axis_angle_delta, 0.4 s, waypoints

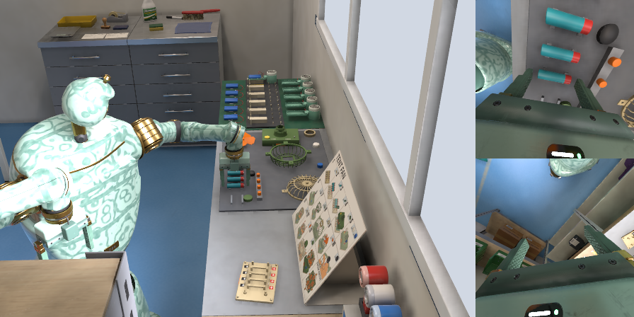R 378 -259 278, 0 0 -100, 0 100 0, 110. L 249 524 33, -1 1 -100, 78 63 0, 83. Base. Camera 1338 -746 1113, -56 66 -50, 78 63 -3

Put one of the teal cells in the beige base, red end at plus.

right position: 0.0 0.0 0.0
left position: -0.1 0.1 0.1; rotation: 0.95 -0.26 0.19 0.1
base: 0.0 0.0 0.0
